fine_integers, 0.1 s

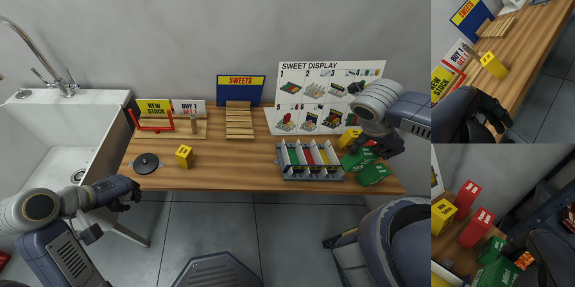R 350 -506 170, 1 -1 -100, -16 -99 0, 45, tips 15 16 124, 24 76 125, 7 76 126, -10 42 56, -22 42 51. L 332 199 102, 1 0 -100, -76 64 0, 14, tips 15 -32 124, 24 -61 126, 7 -60 125, -10 -40 66, -22 -40 59. Base. Camera 106 -14 616, 61 -10 -78, -16 -99 0
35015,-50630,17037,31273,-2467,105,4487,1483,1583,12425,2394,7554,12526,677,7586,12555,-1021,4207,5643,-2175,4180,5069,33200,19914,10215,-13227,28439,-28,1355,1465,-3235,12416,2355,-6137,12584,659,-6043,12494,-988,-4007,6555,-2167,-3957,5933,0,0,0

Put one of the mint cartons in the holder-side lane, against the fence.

37923,-45291,16618,31324,-2579,49,2999,1575,2761,12294,2326,6931,12421,654,6994,12425,-1007,4292,5556,-2135,4183,5044,33204,19925,10198,-13235,28440,-41,1358,1468,-3233,12413,2352,-6141,12583,662,-6047,12491,-990,-3977,6508,-2147,-3957,5935,1,-11,0
